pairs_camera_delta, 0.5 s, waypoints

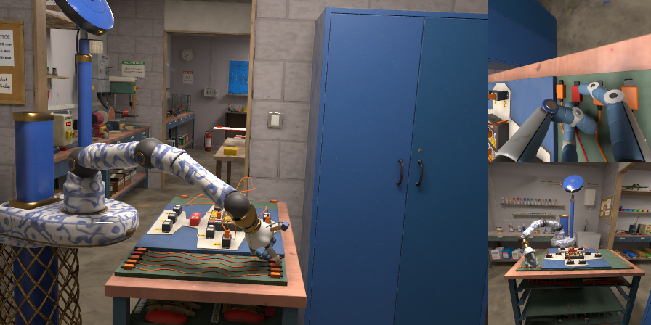R 93 290 1491, 45 67 58, -50 73 -46, 34, tips 0 28 102, 20 13 147, -20 11 147. Base. Camera 555, 4 -99 -15

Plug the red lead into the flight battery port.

position x=-2 y=+5 z=-11 rotation rx=+0.0 ry=-0.3 rz=+0.3 grip=+2 thumb thumb_x=+0 thumb_y=+0 thumb_z=+0 index index_x=+3 index_y=+1 index_z=+0 middle middle_x=+0 middle_y=+0 middle_z=+0 | base forward=+0 left=+0 turn_left=+0.0
